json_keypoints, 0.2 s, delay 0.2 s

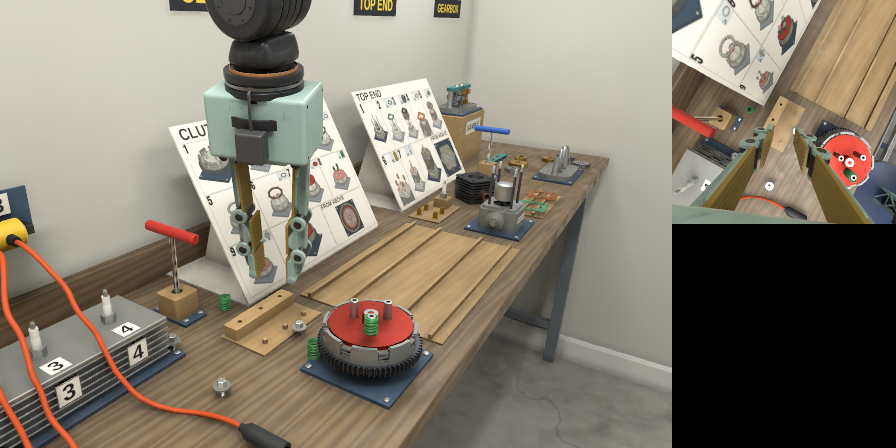R 905 -139 937, 8 -15 -99, -94 -34 -3, 40. Camera 481 374 1250, 50 -79 -36, -84 -54 2
{"arm": {"points": [895.2, -121.6, 1055.4, 933.4, -128.9, 938.0, 877.1, -149.3, 936.3]}}

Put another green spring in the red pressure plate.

{"arm": {"points": [981.2, -139.7, 1043.7, 1013.9, -142.1, 924.4, 954.2, -147.9, 923.3]}}
